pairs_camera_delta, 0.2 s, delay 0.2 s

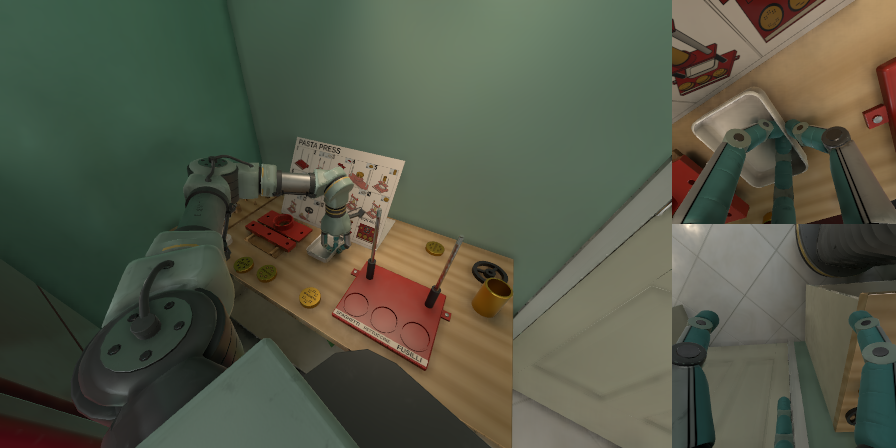R 468 319 246, 0 77 63, -42 -58 70, 142, tips 0 -82 147, 71 41 147, -71 41 147. L 0 81 738, 0 77 64, 84 34 -42, 0, tips 0 10 146, 5 -4 146, -6 -4 145. Base. Head 44 39. Camera 551, 0 -77 -64

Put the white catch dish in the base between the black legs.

R: position x=+0 y=+0 z=+0 | L: position x=+0 y=-47 z=-38 rotation rx=-0.1 ry=-2.8 rz=-2.4 grip=+6 thumb thumb_x=+0 thumb_y=-15 thumb_z=-8 index index_x=-17 index_y=+12 index_z=-13 middle middle_x=+18 middle_y=+11 middle_z=-13 | base forward=+0 left=+0 turn_left=+0.0
